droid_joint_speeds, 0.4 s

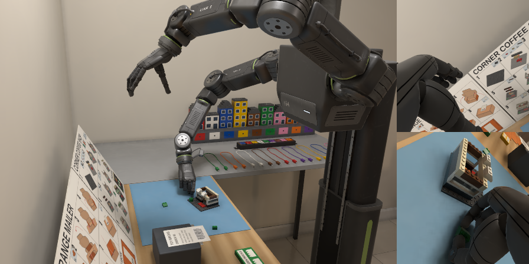R joints 58 60 -108 86 131 -33 -99, 387 -272 800, 0 0 -100, 5 100 0, 5, tips 14 26 90, 15 50 91, 5 37 54, -8 35 49, -18 34 44. L joints 124 12 -110 87 88 -69 76, 568 -22 1250, 0 0 -100, -100 0 0, 81, tips 13 10 103, 18 -89 104, 3 -90 105, -11 -90 102, -24 -88 86. Torso joints 835. Base. Camera 697 898 1412, -27 -92 -29, -96 27 1

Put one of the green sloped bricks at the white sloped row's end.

[0.34, 0.24, -0.25, 0.51, -0.38, 0.33, 0.80, 1.00, 0.000, 0.000, 0.000, 0.000, 0.000, 0.000, 0.000, 0.000, 0.000, 0.000, 0.000, 0.000, 0.000, 0.000, 0.000, 0.01, 0.01, 0.00, 0.01, 0.00, 0.00, 0.01, 0.00, 0.000, 0.000, 0.000, 0.000, 0.000, 0.000, 0.000, 0.000, 0.000, 0.000, 0.000, 0.000, 0.000, 0.000, 0.000, 0.000, 0.000, 0.000, 0.000]
